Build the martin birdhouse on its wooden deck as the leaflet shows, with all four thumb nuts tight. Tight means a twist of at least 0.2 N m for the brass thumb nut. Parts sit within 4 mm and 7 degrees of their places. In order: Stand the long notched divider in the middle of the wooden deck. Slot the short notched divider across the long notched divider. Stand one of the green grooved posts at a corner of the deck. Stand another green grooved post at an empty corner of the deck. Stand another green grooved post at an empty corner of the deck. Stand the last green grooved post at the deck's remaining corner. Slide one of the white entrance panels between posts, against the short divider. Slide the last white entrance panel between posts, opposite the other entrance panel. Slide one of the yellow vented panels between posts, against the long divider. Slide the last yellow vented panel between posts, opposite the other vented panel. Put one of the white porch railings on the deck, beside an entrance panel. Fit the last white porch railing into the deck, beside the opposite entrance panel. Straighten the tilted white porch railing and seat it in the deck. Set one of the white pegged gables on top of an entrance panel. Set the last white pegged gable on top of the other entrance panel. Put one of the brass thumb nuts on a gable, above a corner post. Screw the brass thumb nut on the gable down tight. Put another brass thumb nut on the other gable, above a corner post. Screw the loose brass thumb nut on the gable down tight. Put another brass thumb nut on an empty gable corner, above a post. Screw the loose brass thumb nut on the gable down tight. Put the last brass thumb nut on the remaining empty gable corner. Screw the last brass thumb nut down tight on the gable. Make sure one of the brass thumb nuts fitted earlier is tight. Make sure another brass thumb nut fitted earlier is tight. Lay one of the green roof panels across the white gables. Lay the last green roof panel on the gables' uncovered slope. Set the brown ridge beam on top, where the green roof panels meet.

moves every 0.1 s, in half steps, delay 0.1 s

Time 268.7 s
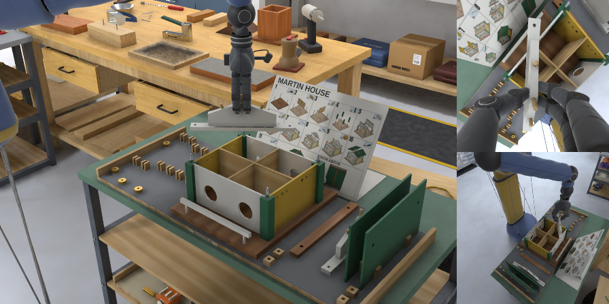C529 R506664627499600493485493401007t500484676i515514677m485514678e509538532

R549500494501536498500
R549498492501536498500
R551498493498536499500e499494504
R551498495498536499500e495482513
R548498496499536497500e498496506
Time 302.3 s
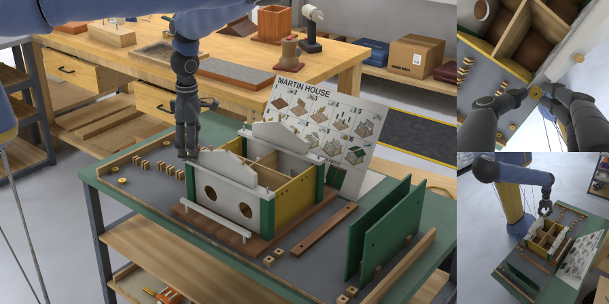C529 R467689607501600499469499405019t500480677i515522678m485523678e511550524

R499498497500596500500t500502499i500498499m500498499
R499500497500596500500t500506499i500496499m500496499
R499498497501598498500t500511496i500494498m500493497e503518484
R497498497501598498500t500513495i500492497m500491497
R497500497500596500500t500505498i500497499m500496499e502518482
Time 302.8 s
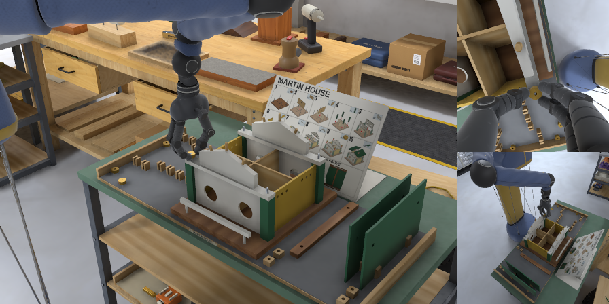C529 R467689606501600500405500468014t500483676i515519677m485520678e512556520

R497498497500596500500t500498500i500501500m500501500
R496498499t500497500i500503500m500502500
R496498501500476500500t500496500i500503500m500503500e501496498
R496498505500422500500i500503500
R496498505500406500500i500501500e500484513
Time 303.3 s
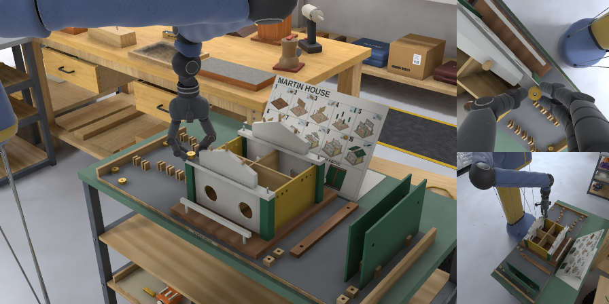C529 R467689606500600500402500481021t500479676i515522677m485523678e512557520

R496496505500406500500t500498500m500500501
R497496503500406500500i500501500m500499500
R495496502500406500500m500499500e498484512
R493496502500406500500t500499501
R493498502500406500500t500501501i500499501m500497500e498480512
